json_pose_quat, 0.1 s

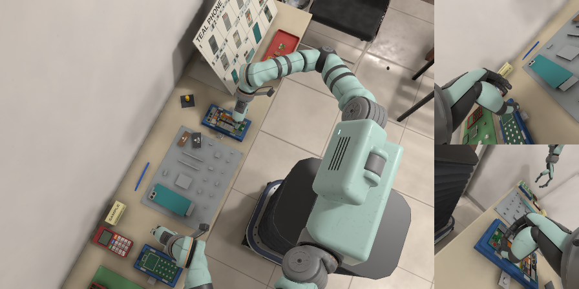R 431 -149 24, -3 7 -100, 4 100 7, 0, tips 15 30 91, 16 46 92, 6 37 54. L 468 308 120, 0 0 -100, -100 0 0, 30, tips 12 -18 104, 20 -61 105, 5 -61 105. Base. Camera 307 298 1257, 13 -26 -96, -91 -42 0
{"right": {"position": [0.431, -0.149, 0.024], "rotation": [0.014, -0.019, -0.999, -0.036], "gripper": 0.000, "thumb": [0.015, 0.030, 0.091], "index": [0.016, 0.046, 0.092], "middle": [0.006, 0.037, 0.054]}, "left": {"position": [0.468, 0.308, 0.120], "rotation": [0.001, 0.708, -0.707, 0.002], "gripper": 0.030, "thumb": [0.012, -0.018, 0.104], "index": [0.020, -0.061, 0.105], "middle": [0.005, -0.061, 0.105]}, "base": [0.000, 0.000, 0.000]}

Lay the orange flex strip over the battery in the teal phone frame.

{"right": {"position": [0.431, -0.150, 0.019], "rotation": [0.015, -0.019, -0.999, -0.034], "thumb": [0.015, 0.035, 0.089], "index": [0.017, 0.041, 0.089]}, "left": {"position": [0.469, 0.309, 0.119], "gripper": 0.031, "thumb": [0.013, -0.018, 0.104], "index": [0.020, -0.062, 0.105]}}
